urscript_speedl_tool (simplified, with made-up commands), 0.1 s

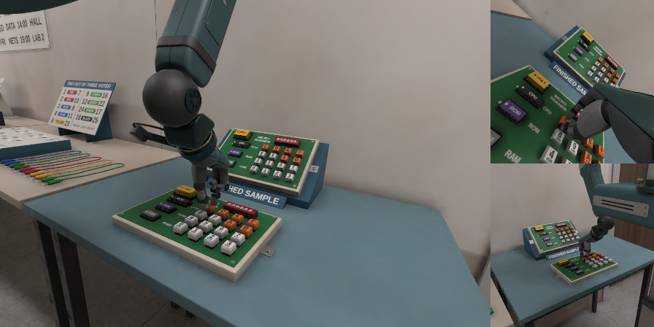R -60 222 450, -3 100 2, 50 0 86, 3, tips 15 34 124, 15 61 126, 7 44 72. Base. Camera 272, 2 29 96, 100 -5 0

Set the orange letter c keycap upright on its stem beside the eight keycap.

speedl(in_tool([0.000, 0.000, 0.000, 0.00, 0.00, 0.00]), a=5)
rq_move(254)
set_thumb([0.000, -0.010, 0.005])
set_index([0.000, 0.000, 0.000])
set_middle([0.000, 0.000, 0.000])
set_base([0.000, 0.000, 0.00])
